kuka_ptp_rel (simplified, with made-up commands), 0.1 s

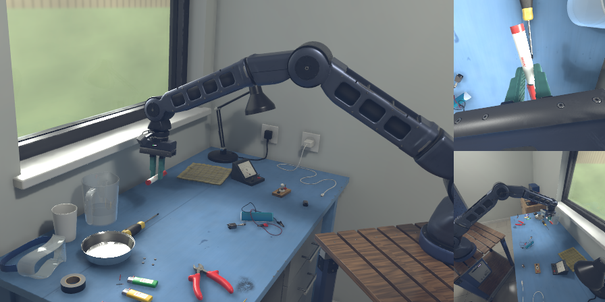R joints -55 55 -3 62 10 63 84, 671 684 906, -9 5 -99, 57 82 -1, 16. Camera -777 944 1506, 89 -31 -32, -31 -95 6

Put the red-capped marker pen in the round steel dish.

PTP_REL {A1 -1.18, A2 0.47, A3 0.35, A4 -0.67, A5 0.12, A6 0.16, A7 0.81}
GRIP(0.2)
